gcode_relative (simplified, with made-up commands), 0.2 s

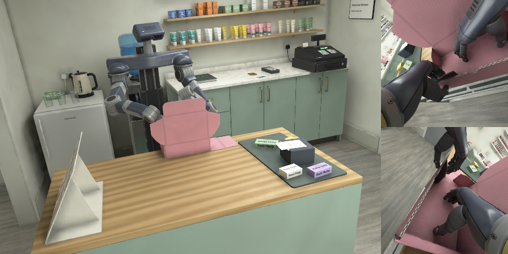R 617 16 876, 1 1 -100, 8 100 1, 84, tips 15 -4 124, 21 94 126, 3 95 125, -12 96 122, -28 97 106. L 548 139 903, 1 1 -100, -98 -21 -1, 14, tips 13 -38 120, 21 -63 122, 4 -71 123, -12 -76 122, -27 -78 109. Base. Camera 2095 -266 1555, -91 22 -35, 26 96 -8

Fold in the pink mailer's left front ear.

T1 G91 G1 X0.0 Y0.0 Z0.0 A0.0 B0.0 C0.0 S69.3
T2 G91 G1 X-1.4 Y-5.9 Z0.3 A-0.1 B0.7 C-1.6 S0.0
T2 M100 (thumb) -1.0 4.2 4.2
T2 M100 (index) 0.0 4.0 0.2
T2 M100 (middle) 0.0 7.1 -0.2
T2 M100 (ring) 0.0 7.4 0.0
T2 M100 (little) 0.0 8.1 0.0
